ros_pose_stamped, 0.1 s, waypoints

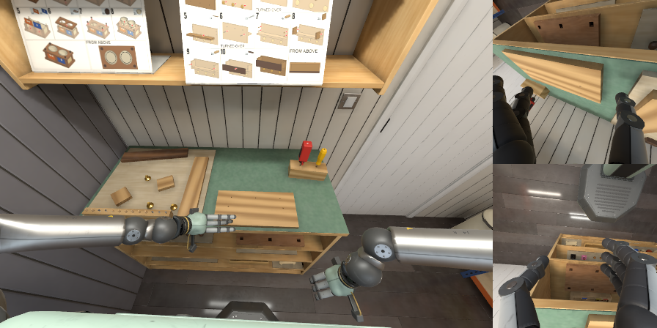R 255 -280 903, -1 1 -100, -18 98 1, 83, tips 0 -51 145, 23 50 147, 0 50 146, -23 50 147. L 464 147 944, 50 -50 -71, 30 87 -40, 126, tips 0 76 145, 23 -102 129, 0 -74 147, -23 -102 129. Base. Head 2 47. Camera 134 3 1640, 68 3 -73, 4 -100 0
right_pose: {position: {x: 0.2555, y: -0.2801, z: 0.9029}, orientation: {x: 0.090, y: -0.996, z: -0.004, w: 0.005}}
right_gripper: {position: 0.0834}
right_thumb: {thumb_x: 0.0000, thumb_y: -0.0513, thumb_z: 0.1453}
right_index: {index_x: 0.0230, index_y: 0.0496, index_z: 0.1466}
right_middle: {middle_x: 0.0000, middle_y: 0.0498, middle_z: 0.1464}
right_ring: {ring_x: -0.0230, ring_y: 0.0496, ring_z: 0.1467}
left_pose: {position: {x: 0.4644, y: 0.1470, z: 0.9442}, orientation: {x: 0.085, y: 0.919, z: -0.244, w: 0.297}}
left_gripper: {position: 0.1261}
left_thumb: {thumb_x: 0.0000, thumb_y: 0.0759, thumb_z: 0.1451}
left_index: {index_x: 0.0230, index_y: -0.1022, index_z: 0.1292}
left_middle: {middle_x: 0.0000, middle_y: -0.0744, middle_z: 0.1469}
left_ring: {ring_x: -0.0230, ring_y: -0.1024, ring_z: 0.1291}
base: {forward: 0.0000, left: 0.0000, turn_left: 0.000}
head: {pan: 0.040, tilt: 0.820}

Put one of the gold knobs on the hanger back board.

right_pose: {position: {x: 0.2554, y: -0.2801, z: 0.9030}, orientation: {x: 0.090, y: -0.996, z: -0.004, w: 0.004}}
right_gripper: {position: 0.0835}
right_thumb: {thumb_x: 0.0000, thumb_y: -0.0509, thumb_z: 0.1448}
right_index: {index_x: 0.0230, index_y: 0.0496, index_z: 0.1464}
right_middle: {middle_x: 0.0000, middle_y: 0.0496, middle_z: 0.1467}
right_ring: {ring_x: -0.0230, ring_y: 0.0496, ring_z: 0.1465}
left_pose: {position: {x: 0.4915, y: 0.2182, z: 0.9542}, orientation: {x: 0.221, y: 0.939, z: -0.140, w: 0.224}}
left_gripper: {position: 0.0953}
left_thumb: {thumb_x: 0.0000, thumb_y: 0.0582, thumb_z: 0.1448}
left_index: {index_x: 0.0230, index_y: -0.1025, index_z: 0.1289}
left_middle: {middle_x: 0.0000, middle_y: -0.0528, middle_z: 0.1465}
left_ring: {ring_x: -0.0230, ring_y: -0.1027, ring_z: 0.1289}
base: {forward: -0.0004, left: 0.0001, turn_left: 0.000}
head: {pan: 0.038, tilt: 0.820}
